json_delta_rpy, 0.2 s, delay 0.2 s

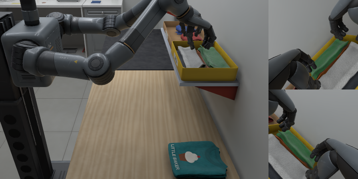R 747 -141 438, 12 1 -99, 98 15 12, 33, tips 17 22 124, 26 72 124, 6 72 124, -15 72 121. L 751 21 434, 10 -2 -99, -97 20 -10, 32, tips 16 -22 124, 26 -71 125, 6 -71 124, -15 -72 121. Base. Camera 477 -1061 782, 1 86 -51, 100 -1 0

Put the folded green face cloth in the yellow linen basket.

{"right": {"position": {"x": -25.9, "y": -3.8, "z": -0.6}, "rotation": {"roll": -0.2, "pitch": 0.4, "yaw": -0.6}, "grip": 0.47, "thumb": {"thumb_x": -0.1, "thumb_y": -2.3, "thumb_z": 0.0}, "index": {"index_x": 1.1, "index_y": 2.4, "index_z": 0.0}, "middle": {"middle_x": 0.0, "middle_y": 2.4, "middle_z": 0.0}, "ring": {"ring_x": -1.2, "ring_y": 2.7, "ring_z": 0.0}}, "left": {"position": {"x": -26.0, "y": 8.1, "z": 1.2}, "rotation": {"roll": 0.0, "pitch": -0.3, "yaw": -0.5}, "grip": 0.46, "thumb": {"thumb_x": 1.0, "thumb_y": 2.5, "thumb_z": 0.0}, "index": {"index_x": 1.1, "index_y": -2.7, "index_z": 0.0}, "middle": {"middle_x": 0.0, "middle_y": -2.7, "middle_z": 0.0}, "ring": {"ring_x": -1.1, "ring_y": -2.1, "ring_z": 0.0}}}
